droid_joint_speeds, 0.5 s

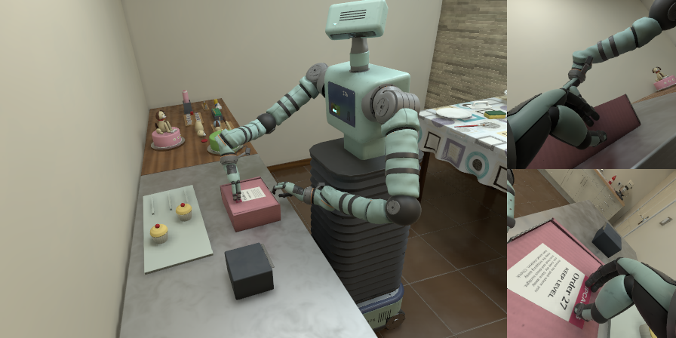R joints 58 15 -39 69 90 -83 -13, 526 33 85, 1 0 -100, 16 99 1, 30, tips 13 18 104, 18 60 105, 3 61 105. L joints 21 44 -72 113 88 46 -56, 364 29 46, 50 -67 -55, -66 13 -74, 18, tips 13 -24 105, 18 -55 105, 3 -54 105. Torso joints 288. Base. Camera 697 1015 713, -21 -86 -47, -95 28 -9

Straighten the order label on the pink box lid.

[-0.15, 0.10, -0.07, 0.41, -0.07, -0.04, 0.27, 0.61, 0.000, 0.000, 0.000, 0.000, 0.000, 0.000, 0.000, 0.000, 0.000, 0.00, 0.00, 0.00, 0.00, 0.00, 0.00, 0.00, 0.78, 0.000, 0.000, 0.000, 0.000, 0.000, 0.000, 0.000, 0.000, 0.000, 0.000, 0.000, 0.000, 0.000]
